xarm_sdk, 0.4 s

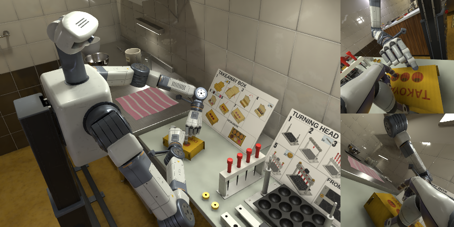R 437 50 74, 41 59 -70, 41 57 72, 57, tips 16 -3 124, 15 95 125, 7 44 74, -10 41 66, -21 39 59. L 502 30 57, -25 -2 -97, 65 74 -19, 55, tips 14 2 124, 15 -92 126, 6 -44 66, -10 -41 59, -21 -41 53. Base. Camera -112 -909 953, 41 73 -55, 85 -52 -6
right.set_servo_cartesian([437.2, 50.1, 73.7, 134.2, -0.2, 144.6])
right.set_gripper_position(505)
right.move_thumb(15.6, -2.8, 124.0)
right.move_index(15.3, 94.8, 125.2)
right.move_middle(6.6, 43.6, 74.4)
right.move_ring(-9.8, 40.6, 65.8)
right.move_little(-21.5, 39.4, 59.2)
left.set_servo_cartesian([502.0, 30.2, 56.7, -169.1, -9.6, 136.6])
left.set_gripper_position(483)
left.move_thumb(13.9, 1.6, 124.2)
left.move_index(15.3, -91.6, 125.6)
left.move_middle(6.4, -44.2, 65.8)
left.move_ring(-9.7, -41.0, 58.8)
left.move_little(-21.4, -40.8, 53.2)
base.move(0.0, 0.0, 0.0)

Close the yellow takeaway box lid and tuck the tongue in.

right.set_servo_cartesian([442.0, 50.6, 72.5, 134.0, -0.1, 144.6])
right.set_gripper_position(385)
right.move_thumb(13.3, 4.6, 124.8)
right.move_index(14.9, 95.0, 125.1)
right.move_middle(6.6, 43.7, 73.7)
right.move_ring(-9.9, 40.7, 65.5)
right.move_little(-21.2, 39.4, 58.9)
left.set_servo_cartesian([501.1, 30.5, 48.7, -170.0, -9.9, 136.8])
left.set_gripper_position(350)
left.move_thumb(14.9, -3.5, 125.2)
left.move_index(15.3, -88.5, 126.6)
left.move_middle(6.4, -43.5, 66.2)
left.move_ring(-10.7, -42.0, 57.8)
left.move_little(-21.1, -40.8, 53.1)
base.move(0.0, -0.1, 0.0)
